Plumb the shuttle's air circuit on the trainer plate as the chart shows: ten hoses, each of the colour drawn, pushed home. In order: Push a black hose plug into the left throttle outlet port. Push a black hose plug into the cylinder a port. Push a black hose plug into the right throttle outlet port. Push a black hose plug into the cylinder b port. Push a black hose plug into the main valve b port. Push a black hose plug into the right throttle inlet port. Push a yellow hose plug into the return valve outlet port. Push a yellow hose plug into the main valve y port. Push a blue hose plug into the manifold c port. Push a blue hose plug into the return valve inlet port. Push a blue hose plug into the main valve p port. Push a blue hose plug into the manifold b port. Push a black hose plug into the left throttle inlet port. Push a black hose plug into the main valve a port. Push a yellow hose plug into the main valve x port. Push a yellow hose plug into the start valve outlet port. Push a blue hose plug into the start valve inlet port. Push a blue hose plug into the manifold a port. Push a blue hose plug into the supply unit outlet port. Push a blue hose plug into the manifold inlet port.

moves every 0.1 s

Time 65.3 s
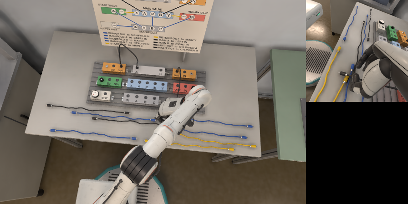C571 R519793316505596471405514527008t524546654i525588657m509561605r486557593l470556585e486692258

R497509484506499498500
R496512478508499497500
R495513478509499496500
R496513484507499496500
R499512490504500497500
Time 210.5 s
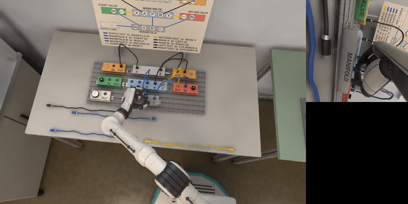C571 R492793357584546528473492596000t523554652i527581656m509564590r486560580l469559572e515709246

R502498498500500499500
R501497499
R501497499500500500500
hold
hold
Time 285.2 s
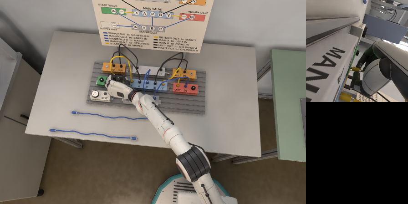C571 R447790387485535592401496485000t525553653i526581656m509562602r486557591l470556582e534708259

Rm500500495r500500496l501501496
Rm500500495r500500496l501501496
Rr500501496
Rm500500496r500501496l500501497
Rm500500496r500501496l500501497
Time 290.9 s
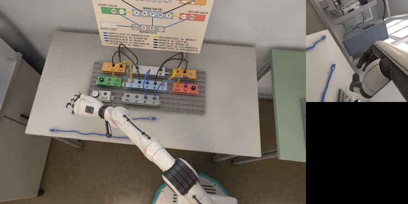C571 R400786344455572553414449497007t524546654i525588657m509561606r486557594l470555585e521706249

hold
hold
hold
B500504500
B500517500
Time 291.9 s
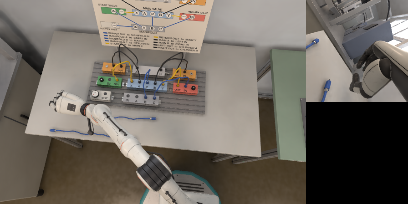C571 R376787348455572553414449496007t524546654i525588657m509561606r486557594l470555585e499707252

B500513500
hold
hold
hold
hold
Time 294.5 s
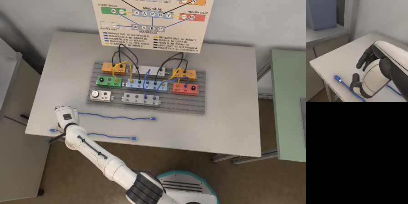C571 R372794320455589500478489597007t524546654i525588657m509561606r486557594l470555585e491699236

R501505484489517504500
R500504485491515503500
R501503488493512502500
R500502491495509502500
R501501495
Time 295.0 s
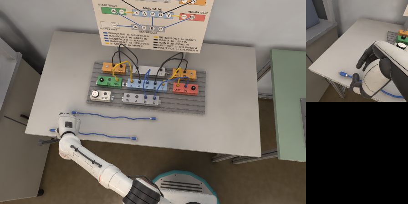C571 R372797313448586499505504600007t524546654i525588657m509561606r486557594l470555585e489698233

R501500498499501500500
hold
hold
R491503499
R481507499
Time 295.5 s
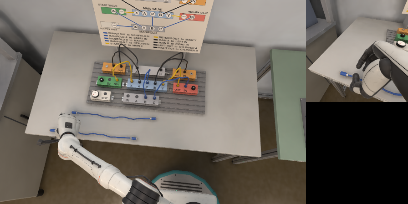C571 R372797313448585499506505600007t524546654i525588657m509561606r486557594l470555585e487700233

R476511499500500499500
R478511500
R485510500
R492510499501500501500
R497510499
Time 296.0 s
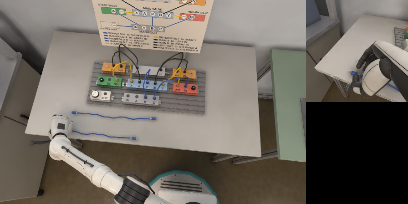C571 R360804313449586498506505600007t524546654i525588657m509561606r486557594l470555585e480710234

R499511499
R500510499
R501508499
R501505499
hold
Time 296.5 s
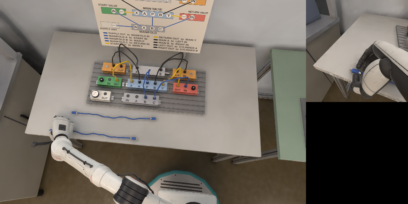C571 R360808313448586499506504600007t524546654i525587656m509561606r486557594l470555585e479712235

hold
Rt500502500i500499501
Rt500504500i500496501
Rt500504500
Rt500504500i500496501
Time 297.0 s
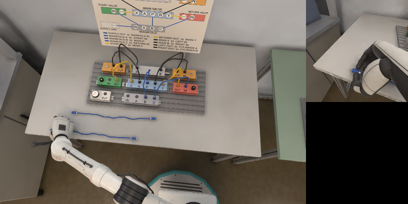C571 R360808313449586499506504600001t524550654i526583656m509561606r486557594l470555585e479712235

Rt500503500i500496501
Rt500503500i500496501
Rt500502499i500498499m500500499r500500499
Rt501511494i502490494m500500496r500500496l500501497
Rt503519489i504483489m500499495l501500496
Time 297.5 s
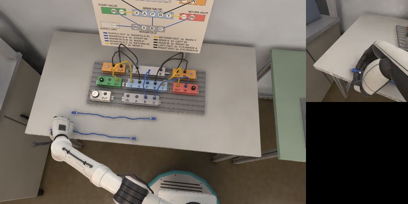C571 R360808313449586499506504600000t525552653i526580655m509562603r486557592l470556583e479712235

Rt503520489i504481489m500500495r500500496l501501496
Rt503521490i503480490m500500495r500500496l501501496
Ri501480489m500500495r500500496
Rm500500496r500501496l500501497
Rm500500496r500501496l500501497
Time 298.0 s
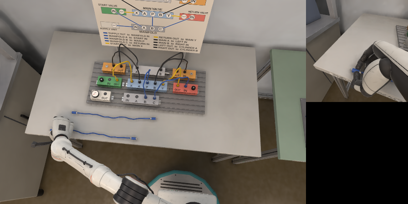C571 R360808313449586499506504600000t524553654i526580655m509561595r486558586l470557577e478712235

Rm500500496r499501496l500501497
R502502499m500500496r499501496l500501497
R502495499
R502486499m500502498r500502497l500501498
R504474501501499498500t503519490i503482490m500502498l500501498
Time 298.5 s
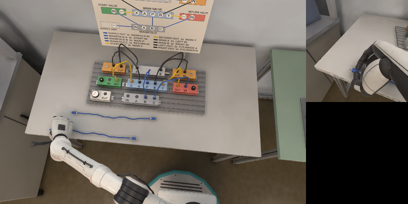C571 R360805313449586499506504600000t524553654i527580656m509562590r486559580l469559573e479711234

R509466503503498496500t502514492i502486492m500502498r500502498l500501498
R517460507506496492500t502510495i501490495m500501497r499502498l500501498
R526459511509494487500t502509495i501491495m500501498
R533459517511493482500t502512494i502489494m500501500
R536463523512492479500t503514493i503487493m500500501l501499501
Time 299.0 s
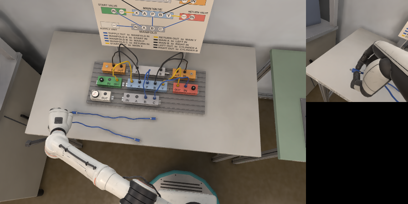C571 R372786318466594507497491600000t525553654i526580656m509564588r485561578l468560571e486701232

R537469527513492478500t503516492i503485492
R538475530513492478500t503518490i503483490r500500501
R537482532512492477500t503521489i503481488
R536488534511492476500
R536494536511493475500t503522489i504479488
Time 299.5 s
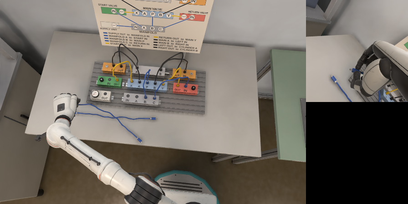C571 R396774338508596528471475593000t525553654i527580656m509564588r486561579l469559572e490698234

R535498537511494475500
R535503538510494475500
R534506539509494475500
R534509540508494474500
R533512540508494474500
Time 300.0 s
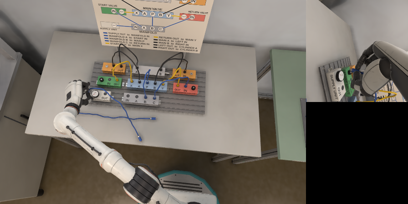C571 R416776360546577545450481584000t525553654i527580656m509564588r486561579l469559572e488706242

R534515541508495474500
R533517541507495475500
R530517538506496477500
R526515533506496480500
R520513526505497484500
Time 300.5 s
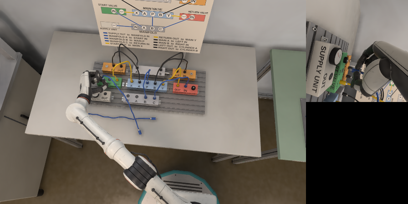C571 R433783381569547555439497579000t525553654i527580656m509564588r486561579l469559572e486720253

R515509518504498488500
R508505509
R503501502
hold
Rt503518490i502482489r500501499
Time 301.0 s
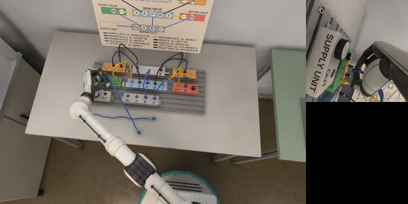C571 R436785385572540557438500578000t525553654i527580656m509564588r486561579l469559572e485725255

Rt503514493i502486492m500501498r500502498l500501499
Rt502510495i499490494
Ri496490494m500500499r500500499
Rm500499501l501499500
hold
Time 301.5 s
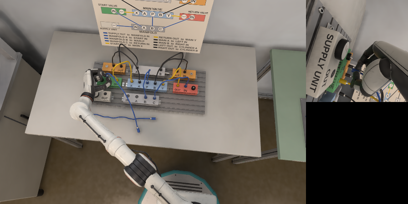C571 R436785385571540557438500578000t525553654i526580656m509564587r486562578l468560571e485725255

hold
hold
hold
R503503500502500499500
R505507501503500499500
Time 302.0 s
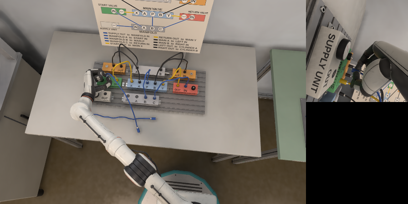C571 R437786385572539558438499578000t525553654i526580656m509564588r486562578l469560571e485725255

R504509500503500499500t502511495m500500501r500500501l501500501
R502505499t502513494i502487493
R501505499t503516492i503485491
R501505499t502515493i503486492
R501505499t502511495i502490494m500501499r499501499l500500499
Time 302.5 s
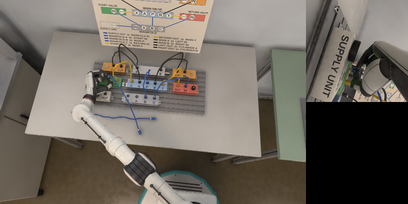C571 R437789386572537558438498578000t525553654i526580656m509564589r486561579l469560572e485727256

R501504499t502510496i502490495r499500499
R501505499t502512494i502488493m499500500l501500500
R502507498t503514493i503486492m500499501l501500501
R502509497t503517492i503484491
R502510497t504519490i504482489
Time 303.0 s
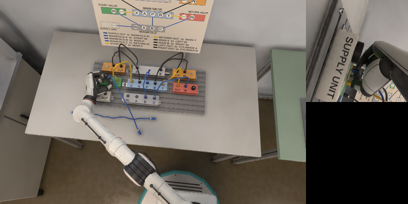C571 R437791385572537559437497578000t524553654i526580656m509564589r485561579l469560572e485728256

R503512498t505521489i504480488
R503513498t506522488i505479486
R503512498t505522488i505479487
hold
hold
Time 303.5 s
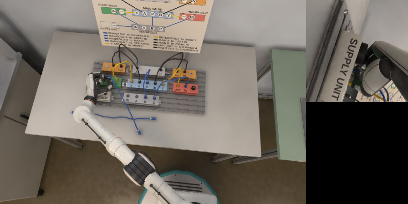C571 R437793385572537559437497578000t523553654i526580657m509564589r485561579l469560572e484729256

hold
hold
hold
R502504498
R502501498
